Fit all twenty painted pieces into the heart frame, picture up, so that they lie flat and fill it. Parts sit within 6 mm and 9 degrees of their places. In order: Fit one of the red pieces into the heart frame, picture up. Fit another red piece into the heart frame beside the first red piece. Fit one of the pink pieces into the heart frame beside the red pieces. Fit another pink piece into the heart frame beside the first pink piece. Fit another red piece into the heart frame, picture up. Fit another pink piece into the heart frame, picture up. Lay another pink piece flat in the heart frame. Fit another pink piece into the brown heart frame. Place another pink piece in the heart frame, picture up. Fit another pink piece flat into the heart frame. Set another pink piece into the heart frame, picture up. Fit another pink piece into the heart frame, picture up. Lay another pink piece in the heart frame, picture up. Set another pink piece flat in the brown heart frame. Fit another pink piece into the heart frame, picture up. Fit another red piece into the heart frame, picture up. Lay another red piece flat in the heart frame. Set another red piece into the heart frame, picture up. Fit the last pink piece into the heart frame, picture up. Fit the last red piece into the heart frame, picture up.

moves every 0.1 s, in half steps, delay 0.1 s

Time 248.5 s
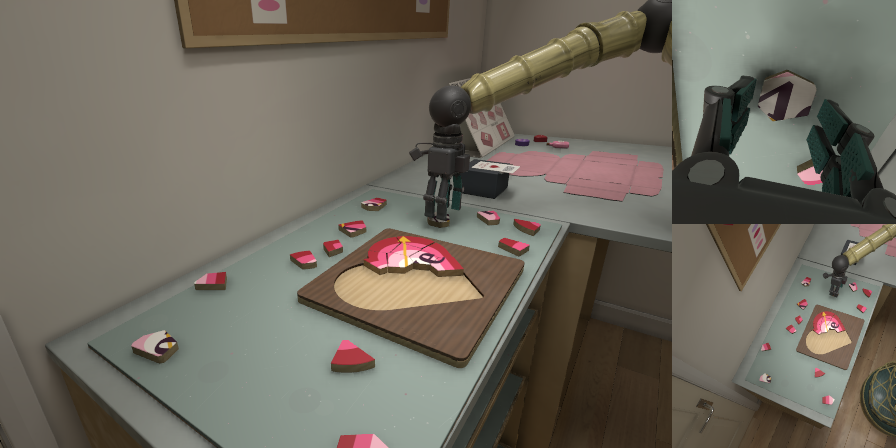C523 R563588473501600500563500577065e676494488

R500514500
R500508500
R500504498500500500482
R500502498
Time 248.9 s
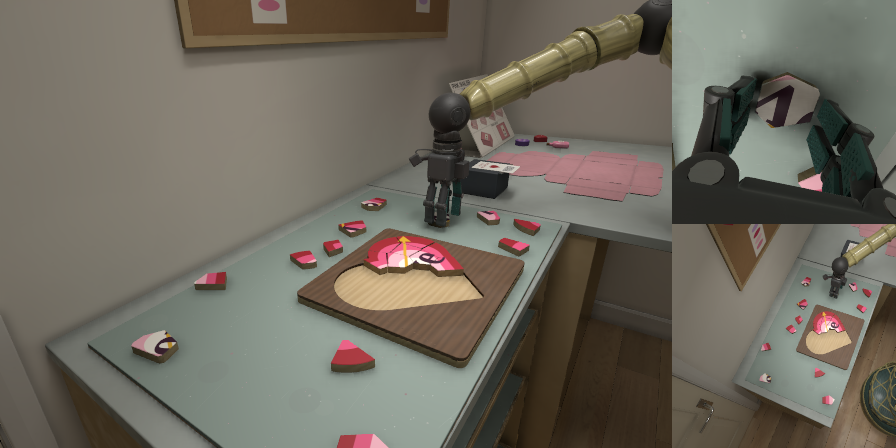C523 R563591474501600500563500577065e676494488

hold
hold
R500498500500500500490
R500486500500500500490
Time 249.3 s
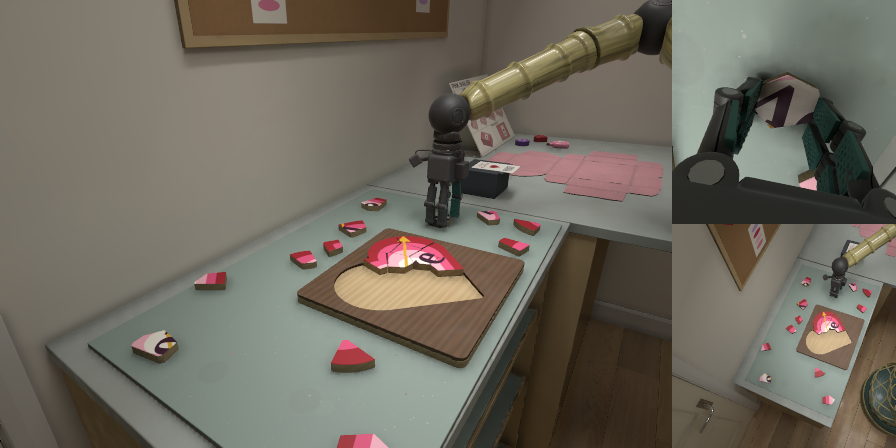C523 R563592473501600500563500577055e676495489

R499472496500496500500
R495458487500484500500
R489452476502468500500
R484460460502448500500
